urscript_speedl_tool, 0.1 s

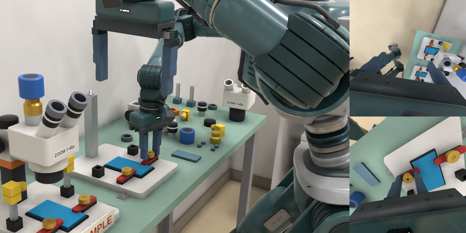R -43 509 1088, 0 100 0, -70 0 -72, 33. L -56 189 668, -1 100 1, -87 -1 48, 110. Base. Camera 541, 2 35 94, 100 -4 0

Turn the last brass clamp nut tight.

speedl(in_tool([0.000, -0.001, -0.003, 0.00, 0.00, -2.15]), a=5) # right
rq_move(179) # right
speedl(in_tool([0.000, 0.000, 0.000, 0.00, 0.00, 0.00]), a=5) # left
rq_move(0) # left
set_base([0.000, 0.000, 0.00])
